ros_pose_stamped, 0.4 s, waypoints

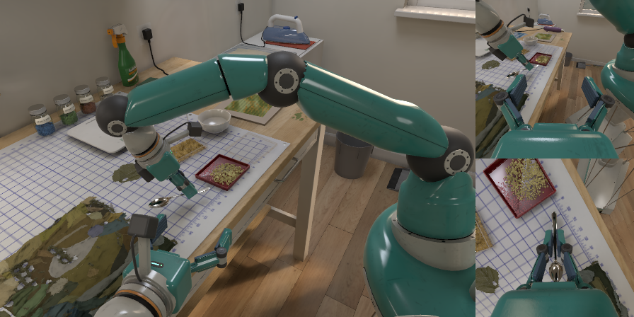R 536 -336 43, -41 -10 -91, -25 97 0, 6. L 531 -131 143, -49 -85 -18, -87 50 0, 96. Camera 523 221 527, -14 -79 -60, -98 21 -4
right_pose: {position: {x: 0.5358, y: -0.3362, z: 0.0432}, orientation: {x: 0.122, y: -0.968, z: 0.027, w: 0.216}}
right_gripper: {position: 0.0060}
left_pose: {position: {x: 0.5307, y: -0.1311, z: 0.1430}, orientation: {x: 0.385, y: -0.663, z: 0.321, w: 0.556}}
left_gripper: {position: 0.0955}

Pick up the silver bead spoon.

right_pose: {position: {x: 0.5361, y: -0.3373, z: 0.0202}, orientation: {x: 0.101, y: -0.971, z: 0.022, w: 0.217}}
right_gripper: {position: 0.0000}
left_pose: {position: {x: 0.5312, y: -0.1311, z: 0.1428}, orientation: {x: 0.384, y: -0.665, z: 0.319, w: 0.556}}
